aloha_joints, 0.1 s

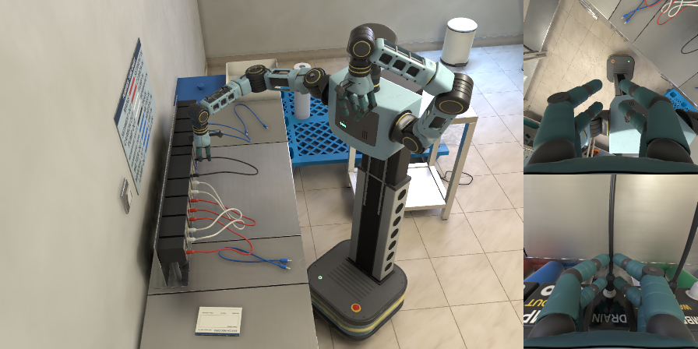R joints 58 73 -62 79 81 -84 -52, 474 -499 1030, 2 -1 -100, 56 83 0, 3, tips 18 -9 132, 19 10 132, -19 11 130, -19 -13 130. L joints 168 30 -119 83 -27 115 -40, 317 156 1500, 0 0 -100, 0 -100 0, 22, tips 19 19 131, 19 -19 131, -19 -19 131, -19 19 132. Torso joints 837. Base. Camera 1258 906 2325, -46 -59 -67, -76 65 -6
[2.939, 0.516, -2.084, 1.441, -0.473, 2.014, -0.701, 0.19, 0.019, 0.019, 0.131, 0.019, -0.019, 0.131, -0.019, -0.019, 0.131, -0.019, 0.019, 0.132, 1.004, 1.273, -1.079, 1.380, 1.418, -1.470, -0.903, 0.02, 0.018, -0.009, 0.132, 0.019, 0.010, 0.132, -0.019, 0.011, 0.130, -0.019, -0.013, 0.130, 0.837, 0.000, 0.000, 0.000]

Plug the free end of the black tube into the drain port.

[2.936, 0.514, -2.084, 1.439, -0.473, 2.014, -0.702, 0.20, 0.019, 0.019, 0.132, 0.019, -0.019, 0.131, -0.019, -0.019, 0.131, -0.019, 0.019, 0.132, 1.018, 1.239, -1.078, 1.324, 1.396, -1.472, -0.928, 0.00, 0.018, 0.015, 0.119, 0.019, -0.023, 0.112, -0.019, -0.014, 0.116, -0.019, 0.012, 0.116, 0.837, 0.000, 0.000, 0.000]
